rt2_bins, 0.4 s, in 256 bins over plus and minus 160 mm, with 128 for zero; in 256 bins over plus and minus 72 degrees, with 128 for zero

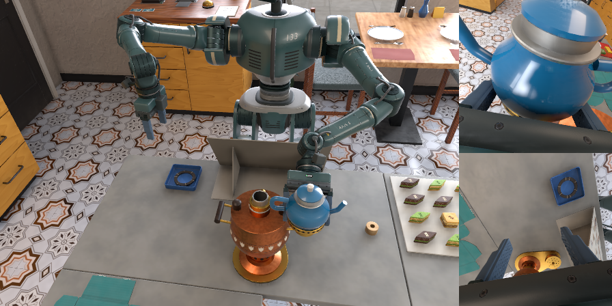R 481 -329 376, -1 -1 -100, -99 15 1, 74. L 715 130 291, 91 -2 -42, -1 -100 1, 94. Base. Camera 1330 75 1024, -75 -16 -64, -16 99 -5

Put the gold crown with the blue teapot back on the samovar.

0 128 128 128 128 128 128 82 101 73 167 128 128 127 74 128 128 128
